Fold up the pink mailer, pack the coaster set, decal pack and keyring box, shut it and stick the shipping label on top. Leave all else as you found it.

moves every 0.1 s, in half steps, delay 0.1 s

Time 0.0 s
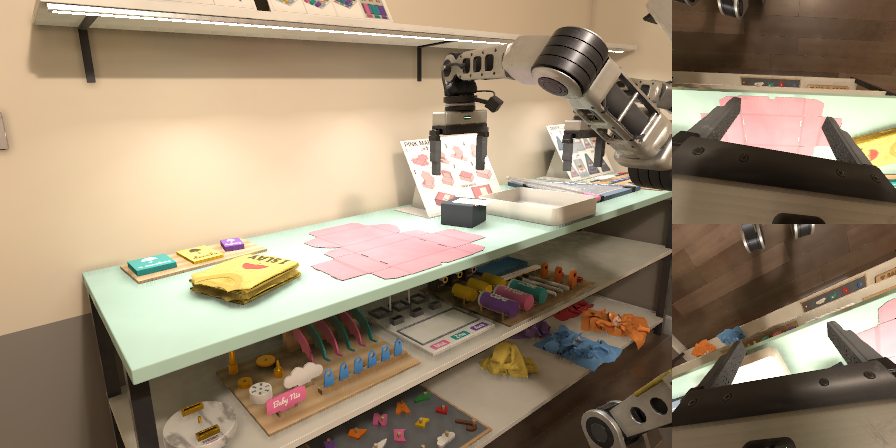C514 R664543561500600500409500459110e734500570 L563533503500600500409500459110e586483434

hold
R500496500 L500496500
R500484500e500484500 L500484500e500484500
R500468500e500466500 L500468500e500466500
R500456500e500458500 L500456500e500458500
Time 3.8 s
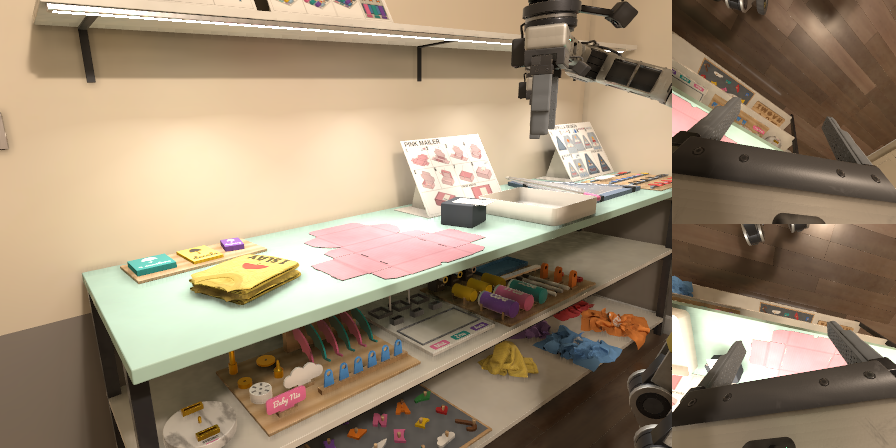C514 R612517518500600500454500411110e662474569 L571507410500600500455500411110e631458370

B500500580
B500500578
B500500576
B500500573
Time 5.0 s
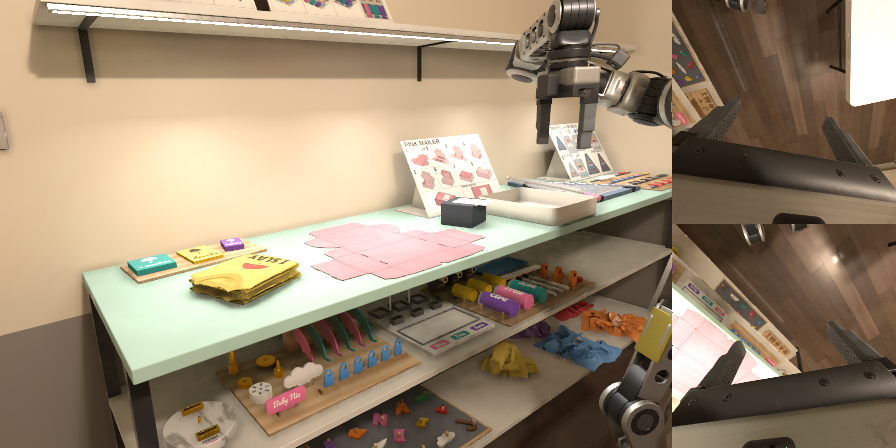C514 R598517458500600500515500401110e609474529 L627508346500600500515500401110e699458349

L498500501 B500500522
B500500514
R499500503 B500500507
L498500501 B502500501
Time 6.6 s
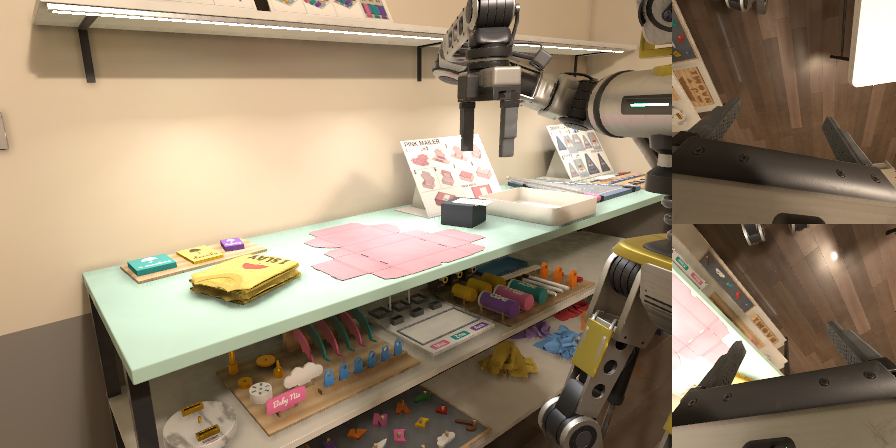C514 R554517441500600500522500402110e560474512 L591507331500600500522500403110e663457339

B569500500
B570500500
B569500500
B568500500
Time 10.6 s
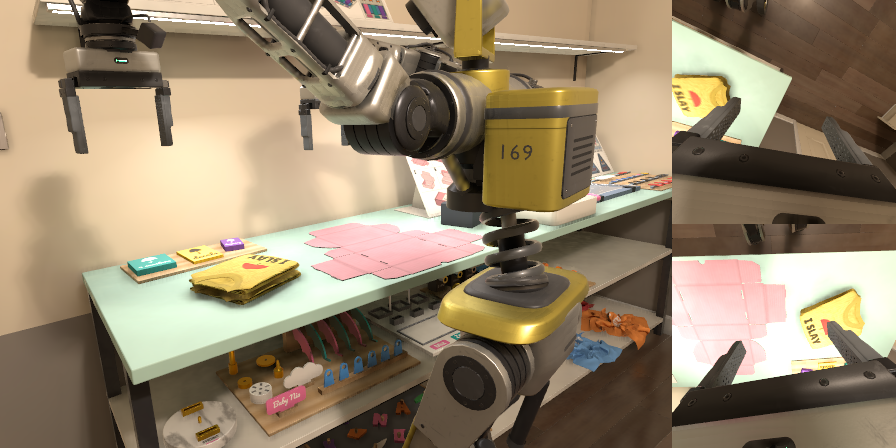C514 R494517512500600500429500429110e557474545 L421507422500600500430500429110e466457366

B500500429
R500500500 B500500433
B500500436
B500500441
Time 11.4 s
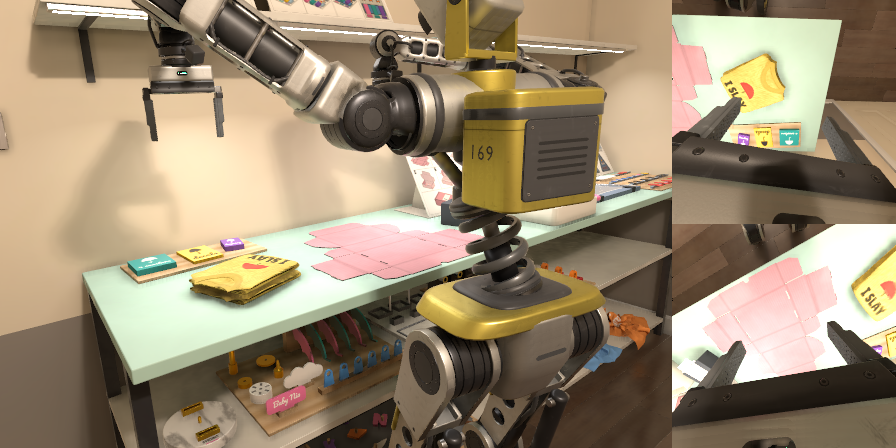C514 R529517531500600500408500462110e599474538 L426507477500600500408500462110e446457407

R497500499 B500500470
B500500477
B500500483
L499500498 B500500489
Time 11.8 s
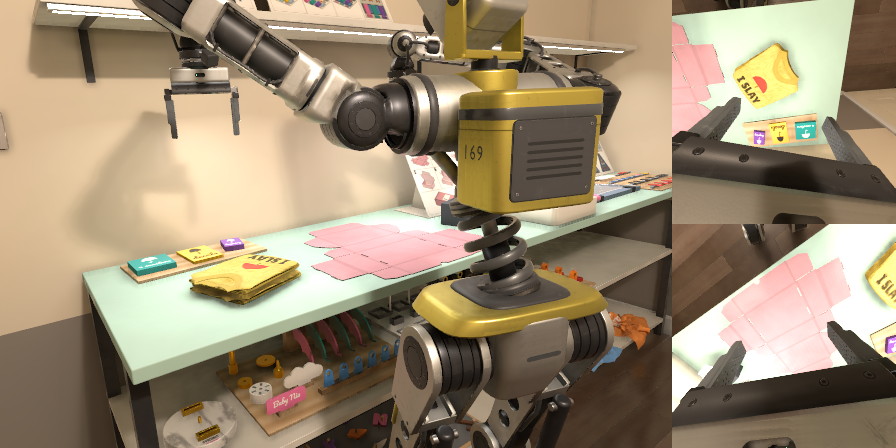C514 R538517534500600500404500471110e609474533 L431507489500600500404500471110e444457418

hold
hold
hold
hold
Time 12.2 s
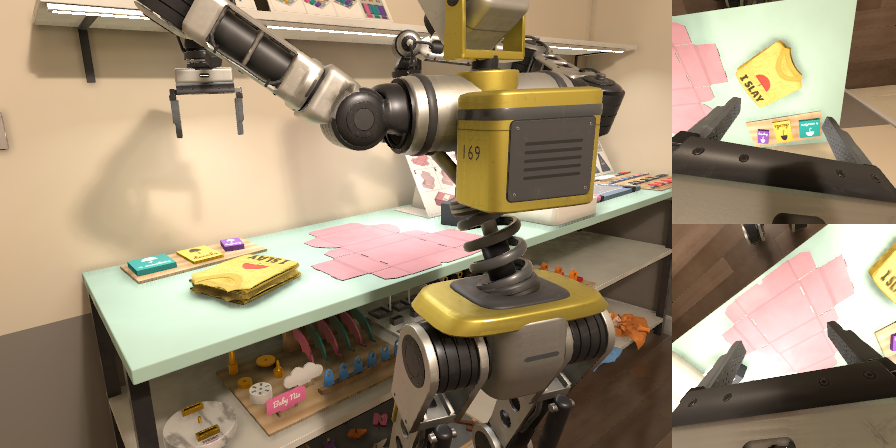C514 R540517534500600500404500473110e611474532 L432507491500600500404500473110e444457420

L499502498500498500500
L496506493501494497500
L494510490502492496500
L492514486504490495500
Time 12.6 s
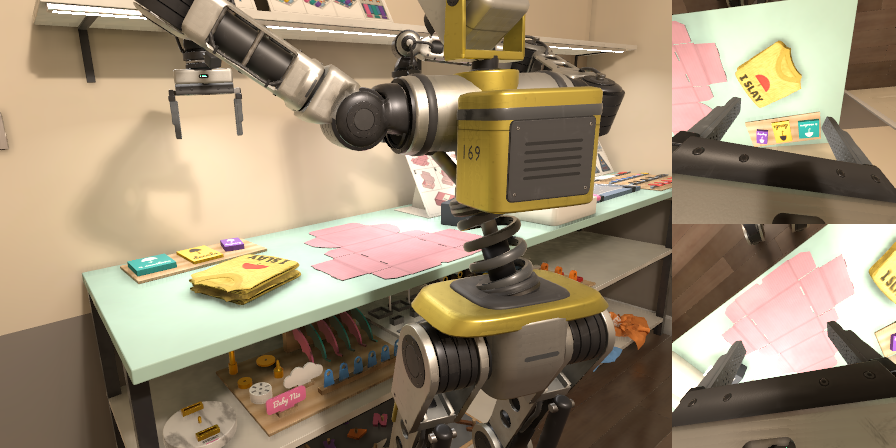C514 R540517534500600500404500473110e611474532 L432508491501600500404501471110e443458420

L490518483503486494500
L492524482502484492500
L493530483504484491500
L496534484505482488500
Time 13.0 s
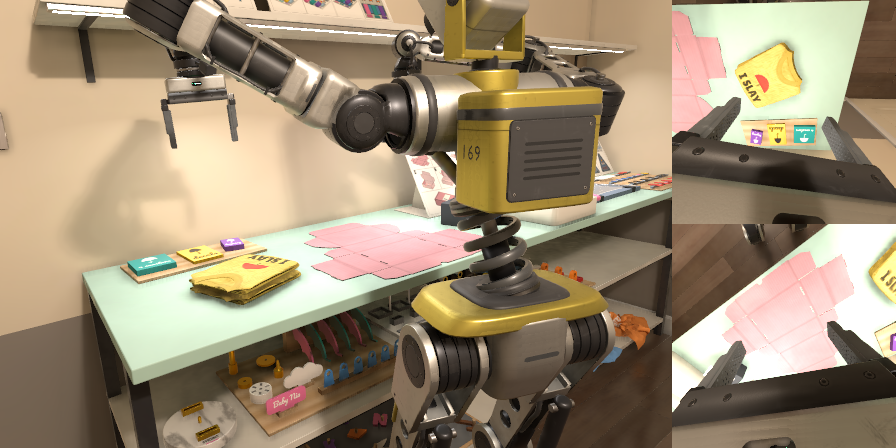C514 R540517534500600500404500473110e611474532 L430512487506600503408506461110e441463415

L501540486504480486500e486542476
L507546489504482486500e483552478
L513550495505482484500e483556482
L523552503504484482500e482558489
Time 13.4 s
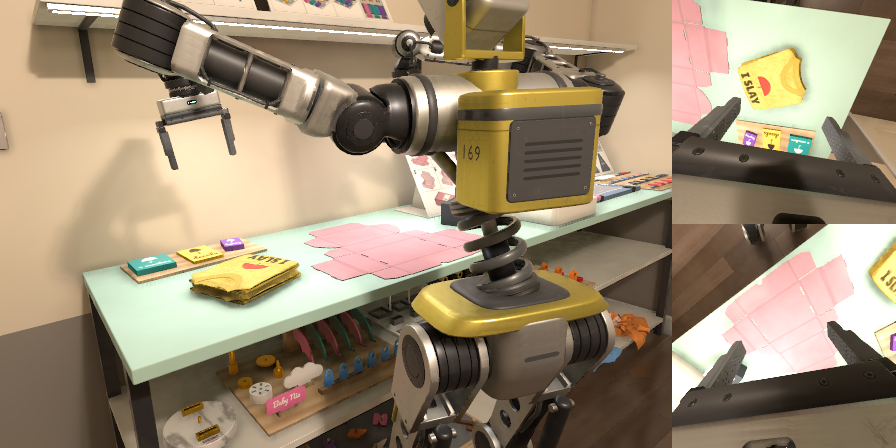C514 R540517534500600500404500473110e611474532 L430521484515599508416517449110e438473409

L533552509503486480500e482562496
L542552517501488481500e481566504
L550550527501492481500e481566515
L561546534501494481500e483560526
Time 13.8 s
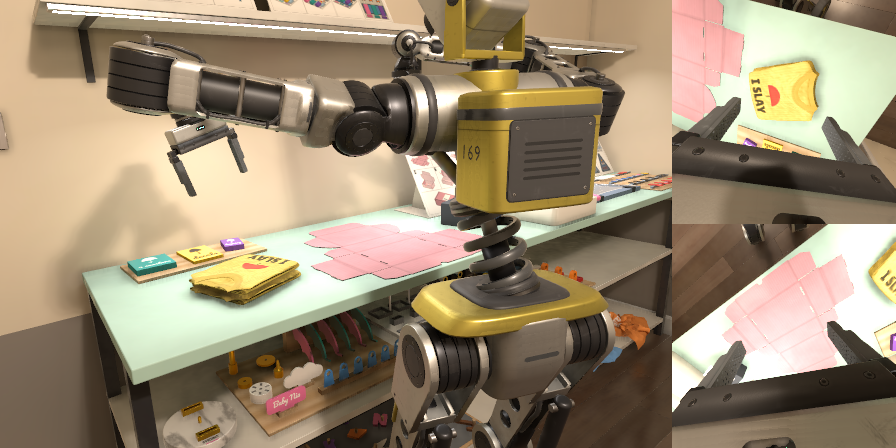C514 R540517534500600500404500473110e611474532 L437533486528595513425530440110e434486408

L570542538498498485500e482556533
L577534542497502486500
L582526543498504488500
Re500500500 L585520541498506492500e490532556
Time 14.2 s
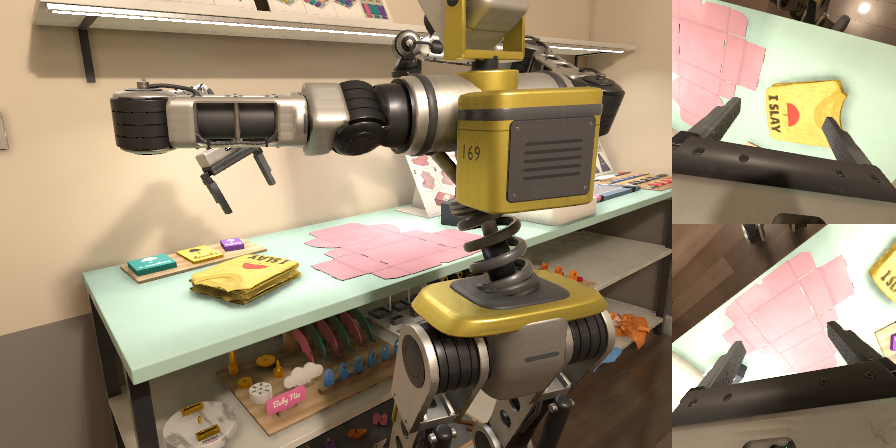C514 R540517534500600500404500473110e611474532 L452542495539591512431538439110e431499416

L586514538497508495500e492520562
L591508538497510499500e494510570
L587506531496512505500e497502571
L577502523497512506500e502490572
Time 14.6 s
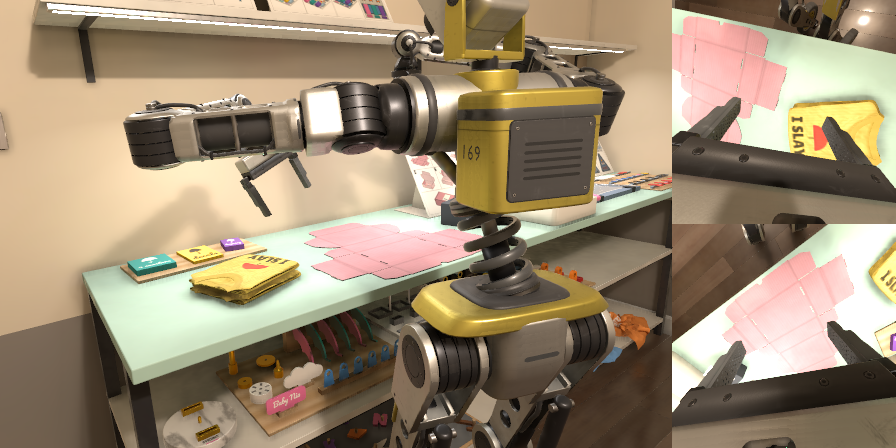C514 R540517534500600500404500473110e611474532 L471545503543590508429539442110e429505430

L571500515497510511500e504480567
L561500511496510514500e506478563
Re500498500 L554500506497510515500e510470559
L543500503498508517500e515460554
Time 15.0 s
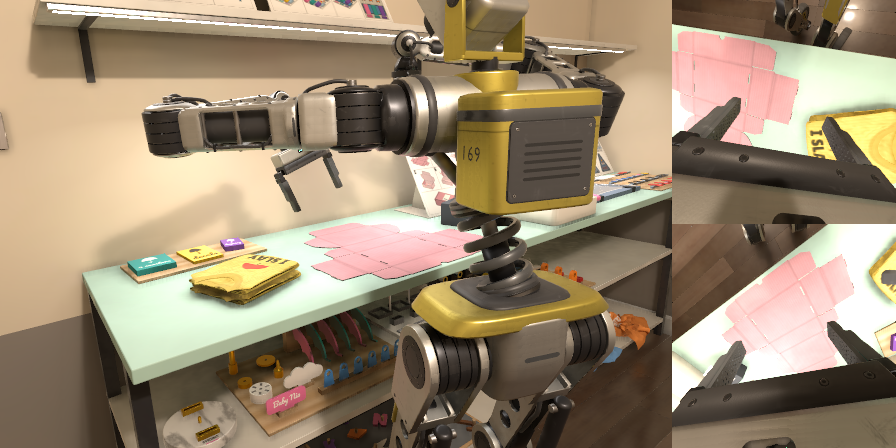C514 R540517534500600500404500473110e611474532 L487546507536593501421531447110e430501445

L534500499499506519500e514460545
L526500497500504521500e517460541
L517502497500502521500e518454536
L510502497501502518500e519458529
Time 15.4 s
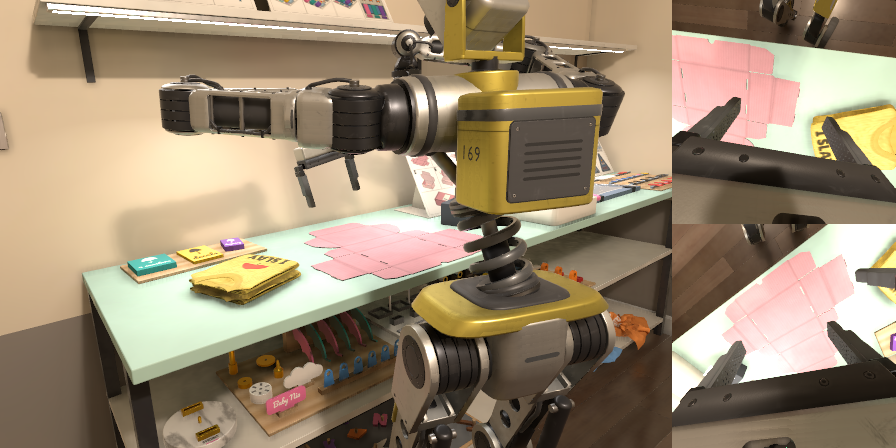C514 R540517534500600500404500473110e611474532 L495546507522598499415518451110e433492456

L505500497501502518500e515462522
L502500496500500516500e516466521
L498500497501500513500e514470513
L496500498502500512500
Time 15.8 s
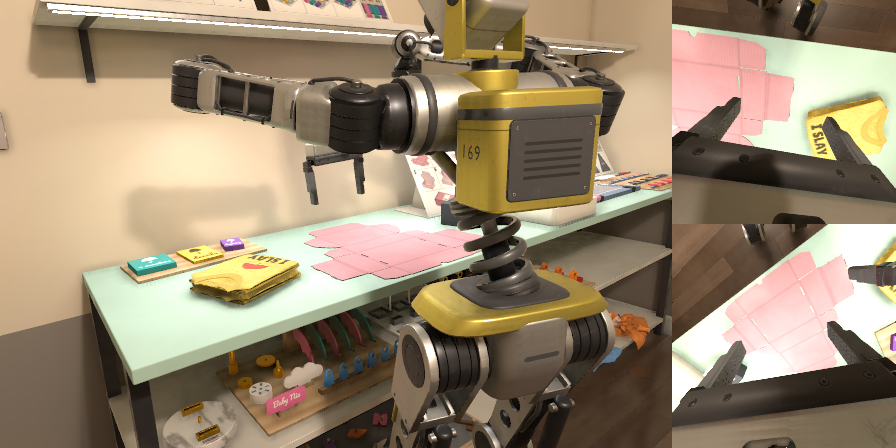C514 R540517534500600500404500473110e611474532 L497546507508600499413506452110e437483462

L496500498503500510500e507480505
L497500499501500506500
L500500500499500503500
L500500500
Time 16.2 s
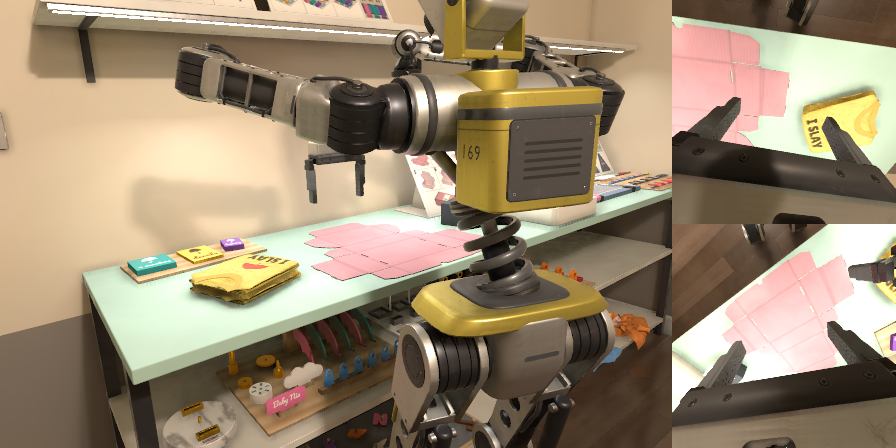C514 R540517534500600500404500473110e611474532 L496546506500600500412501452110e439479463

hold
hold
hold
R499500498498502501500
R494502494494504506500
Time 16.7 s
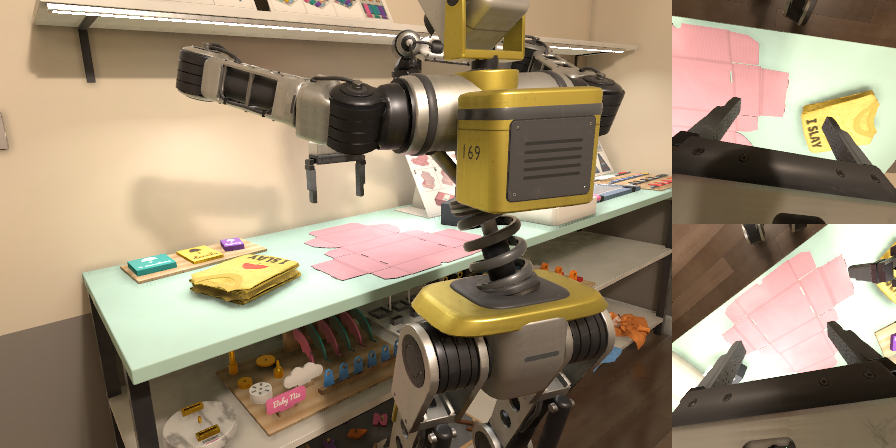C514 R540517534500600500404500473110e611474532 L496546506500600500413500452110e439479463

R489504488489508509500
R484506479484512512500e508506502
R478504473477516516500e510506501
R471500468471520521500e514512504
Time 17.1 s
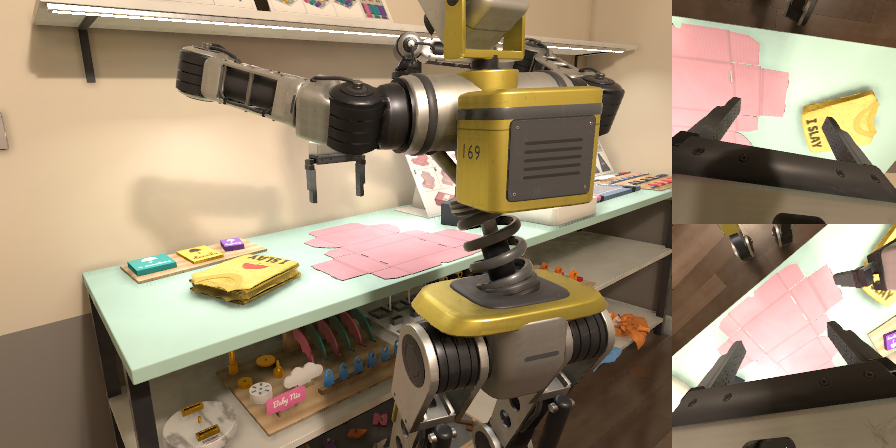C514 R537518531492599490402490481110e612476533 L496546506500600500413500452110e439479463

R464496465464524522500e516516505
R460490463458530524500e516518505
R456480463452536525500e521522504
R452466468444542527500e525524504
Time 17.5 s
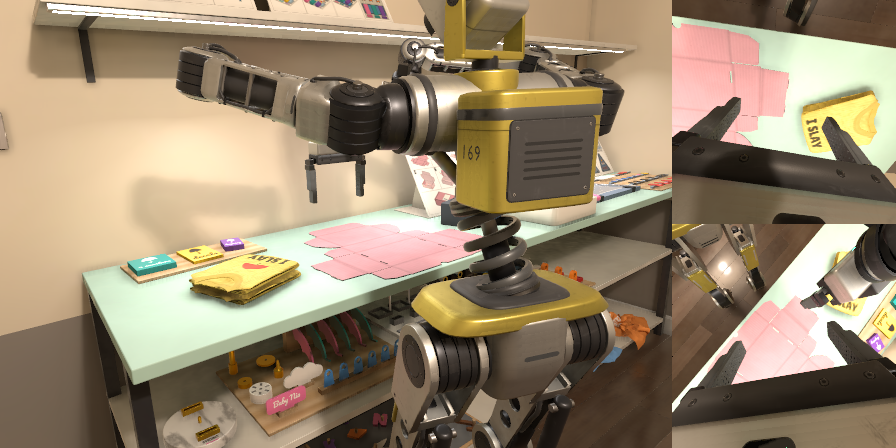C514 R528517523470589466405471508110e615479534 L496546506500600500413500452110e439479463

R449454476437548527500e530526504
R448442490430554526500e530528504
R449430508423558523500e527530503
R455424530415560521500e531532501
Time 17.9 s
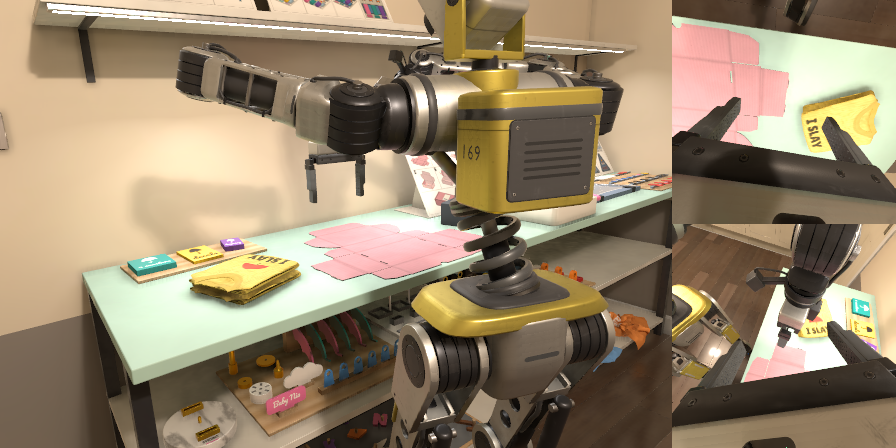C514 R517505519438557447424471558110e620484535 L496546506500600500413500452110e439479463

R462422558408562520500e534532499
R473426589401564517500e531532498
R488438617393566515500e535534496
R504458640388568513500e540538493
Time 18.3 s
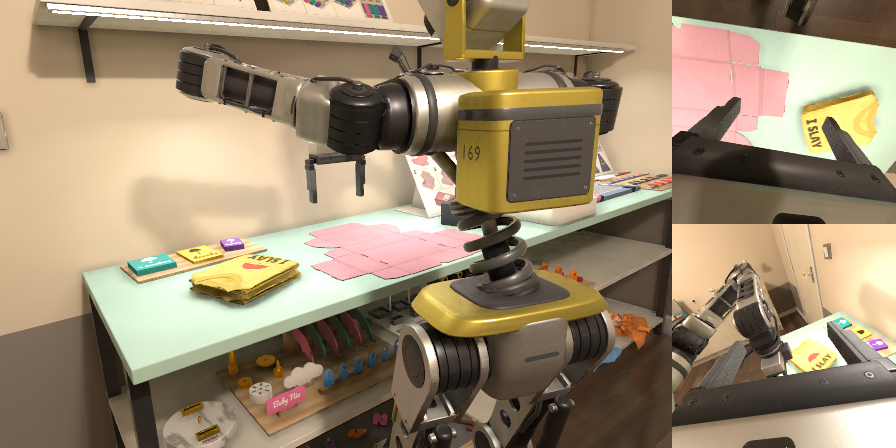C514 R510489534409511460463521591110e627491534 L496546506500600500413500452110e439479463

R525484661385568512500e539538492
R545516672381568513500e538534490 Le503496501
R564552673379566514500e537532488
R583590662378566512500
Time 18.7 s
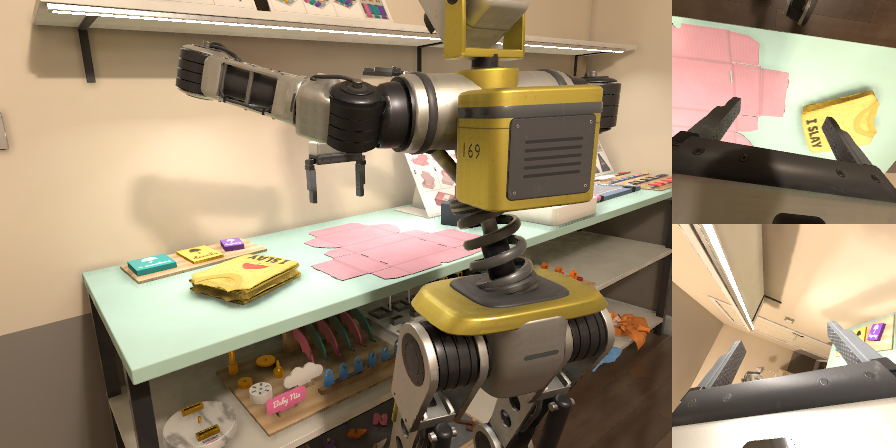C514 R517488570402489515497588547110e635498533 L496546506500600500413500452110e439478463

R602620642378568512500
R615646614380568511500
R622664580381566510500e537530479
R625672542388566509500e531528482
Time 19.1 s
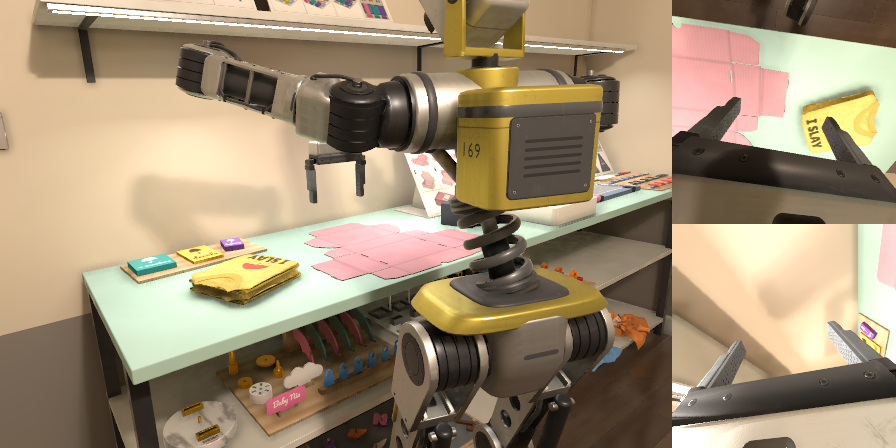C514 R540516599422519560490590458110e643503529 L496546506500600500413500452110e439478463

R623656510398564503500e528514484
R611612497417556492500e519492489
R595568492435546482500e501468502
R586544486445540476500e496460505
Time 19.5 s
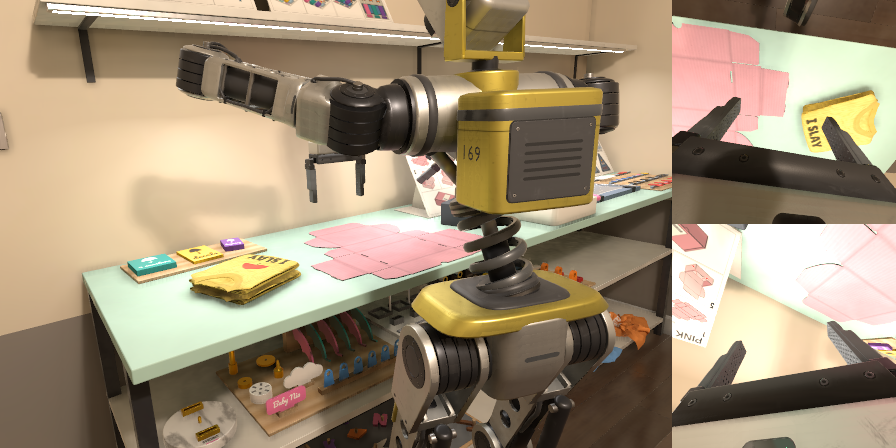C514 R565546601452565559460544420110e650506526 L496546506500600500413500452110e439479463

R581528477449536476500e493460504 Le500498500
R576516468453532478500e493460504
R569506463457530481500e496462500
R562496460460526482500e492462502
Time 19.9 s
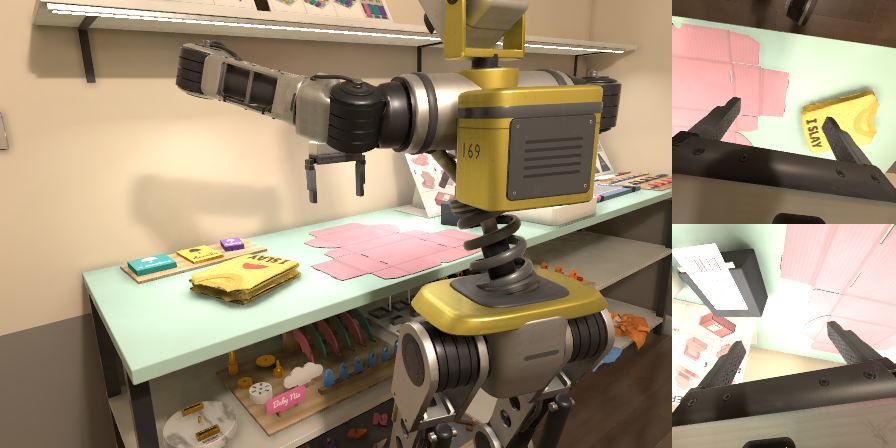C514 R583552595478590539443520421110e649498526 L496546506500600500413500452110e439478463

R554490458463524484500e494470501
R544484459467520487500e494474501
R538484462472516488500e494476501
R531482469476514491500e498478497
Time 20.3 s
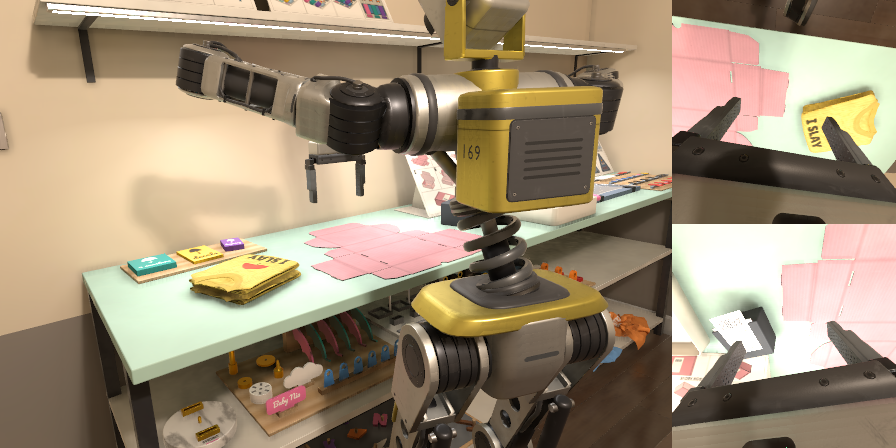C514 R595550586493599515431506428110e648492526 L496546506500600500413500452110e439478463

R525482475482512492500e496484500
R518484478485508495500e497486499
R513490483489506497500e501490497
R509494492494504497500
